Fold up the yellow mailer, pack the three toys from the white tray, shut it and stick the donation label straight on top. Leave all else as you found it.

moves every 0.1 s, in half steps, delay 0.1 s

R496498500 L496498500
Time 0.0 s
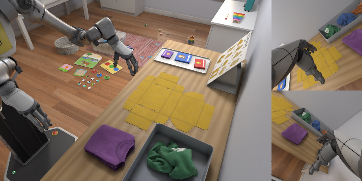C542 R404647371500600500588500452104t509490633i525612635m507613635r489613631e327663379 L485649458500600500412500548104t509510633i525388635m507387635r489387631e410639527

B500502500
B500507500
B499513500
B498520500
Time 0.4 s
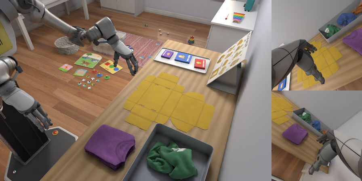C542 R404647373500600500588500452104t509490633i525612635m507613635r489613631e329663382 L486649459500600500412500548104t509510633i525388635m507387635r489387631e411639530

B498527500
B498534500
R500500502 B498540500
B497546500
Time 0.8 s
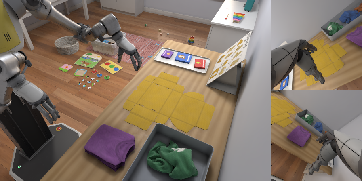C542 R410647386500600500588500452104t509490633i525612635m507613635r489613631e334663394 L491649472500600500412500548104t509510633i525388635m507387635r489387631e416639542

L500498500 B497550500
B496555500
B496559501
B496563501
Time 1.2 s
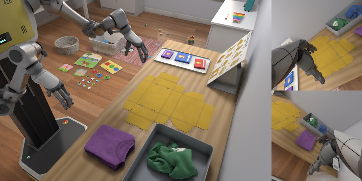C542 R420647407500600500588500452104t509490633i525612635m507613635r489613631e344663415 L501649493500600500412500548104t509510633i525388635m507387635r489387631e426639562

B496565500
B496567500
B495569500
B495569500
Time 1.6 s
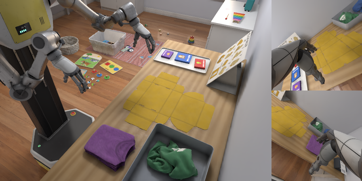C542 R432647432500600500588500452104t509490633i525612635m507613635r489613631e356663440 L513649518500600500412500548104t509510633i525388635m507387635r489387631e438639588

B496569500
B496568501
B496567500
B496564500
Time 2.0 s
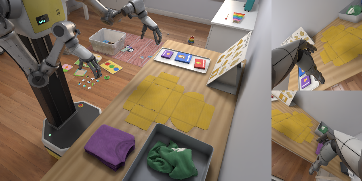C542 R444647458500600500588500452104t509490633i525612635m507613635r489613631e368663466 L525649545500600500412500548104t509510633i525388635m507387635r489387631e450639614

B496562500
B496558500
B496554500
B497548501
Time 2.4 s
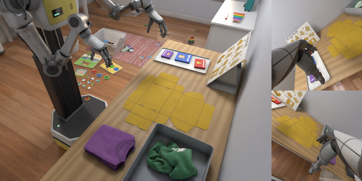C542 R454647478500600500588500452104t509490633i525612635m507613635r489613631e376663483 L535649565500600500412500548104t509510633i525388635m507387635r489387631e458639631

B497543501
B497537500
B498531500
B499525500
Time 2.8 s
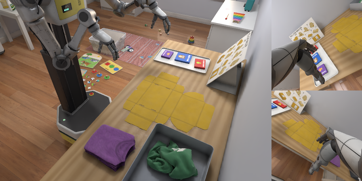C542 R461647494500600500588500452104t509490633i525612635m507613635r489613631e384663500 L542649581500600500412500548104t509510633i525388635m507387635r489387631e466639648

B499518500
B499511500
hold
hold
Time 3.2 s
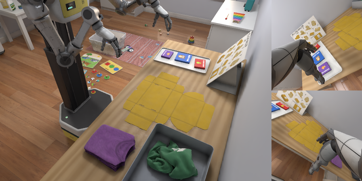C542 R464647500500600500588500452104t509490633i525612635m507613635r489613631e387663508 L545649587500600500412500548104t509510633i525388635m507387635r489387631e470639656

hold
R498498500
hold
hold
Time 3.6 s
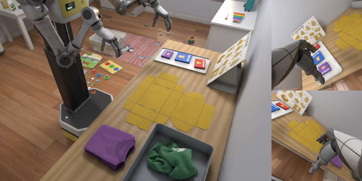C542 R464647500500600500588500452104t509490633i525612635m507613635r489613631e388663508 L545649586500600500412500548104t509510633i525388635m507387635r489387631e469639656

hold
hold
hold
Lt501495501i500497499m500499500
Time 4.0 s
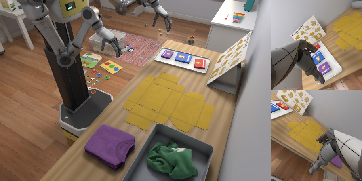C542 R464647500500600500588500452104t509490633i525612635m507613635r489613631e388663508 L545649587500600500412500548104t509510633i525388635m507387635r489387631e469639656

Lt504473505i501484493m500490499r500496499
Lt511435500i503468481m499475495r498487496
Lt517406480i504464474m499462487r495468484
Lt517413466i503474478m498460478r494468482
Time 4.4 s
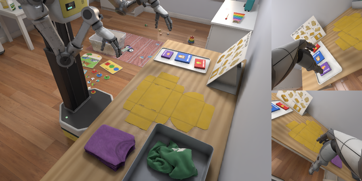C542 R464647500500600500588500452104t509490633i525612635m507613635r489613631e387663508 L545649587500600500412500548085t515469638i527366624m506370633r488378629e469639656

Li501487488m499477485r494471479
Li500494493m499489490
Lt502491491m500494494
Li500497496r500498497
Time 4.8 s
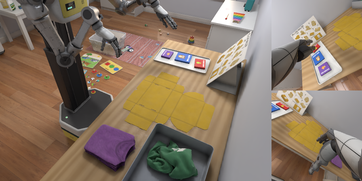C542 R464647500500600500588500452104t509490633i525612635m507613635r489613631e387663508 L545649586500600500412500548040t530399605i528347608m505339614r481344606e469639656

Rt501505501i500504499m500501500 Lr500498497
Rt504527505i501516493m500510499r500504499
Rt511565500i503531482m499525495r498513496 Lr500499498
Rt517594480i504537473m499538487r495532484
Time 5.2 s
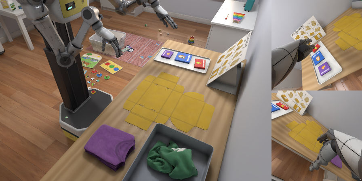C542 R464647500500600500588500452094t512516638i526627628m506624634r488618630e387663508 L545649587500600500412500548040t530396601i529345604m505334610r481345607e469639656

Rt517587466m498540478r494532482 Lr500498497
Ri501512488m499523485r494529479 Lr500497496
Ri500506494m499511490
Rt502509491i500505495m500506494 Lr499497496
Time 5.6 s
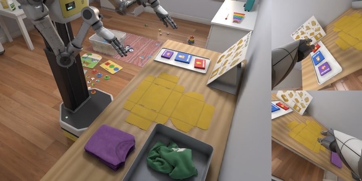C542 R464647500500600500588500452039t529601606i528650611m505661615r481655607e387663508 L545649587500600500412500548040t530395601i529345604m505334610r482346609e469639656

Rr500502497
R519518486502494504500i501503496r500502497e510500459 L501504466502508500500
R553548465505486510500i501503496e523496404 L508516414504520504500
R571568446507484515500i500501498r500501498e526492392 L513524375508528505500r500497496
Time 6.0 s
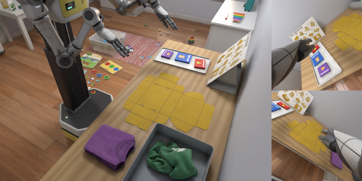C542 R468651498496600501590504456040t530604602i529655605m505666610r481655607e390663499 L545650579498600501416498553040t530396601i528345604m505334610r481346609e474639651

R567574444509484515500e518486391 L516526363508530505500
R548570454509486513500r500502497e506480390 L512526367506532505500
R531568463507486511500r499503496e495478395 L509524370504532504500
R517568469505488507500e485482422 L507524372504530504500
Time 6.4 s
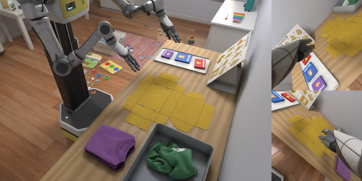C542 R479665489485599505593516466040t530605601i529655604m505666610r482654609e392660482 L549656555495600507428491569040t530395601i528345604m505334610r481347609e485638637

R504568474504490504500r500503496e476492456 L509526372506530505500
R498552482504494504500r500503496 L511532374506530505500
R497524492 L511536378504528504500
R498504498 L510540382502528502500
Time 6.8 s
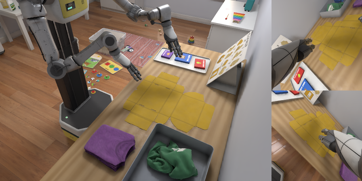C542 R481677484479598506594522472040t530605601i529655604m505666610r481654609e389658471 L552663529493599514445484582040t530395601i528345604m505334610r481347609e496635616

L508544386502526502500
L508548390504526502500
L507552394504526502500
L505538422500518500500
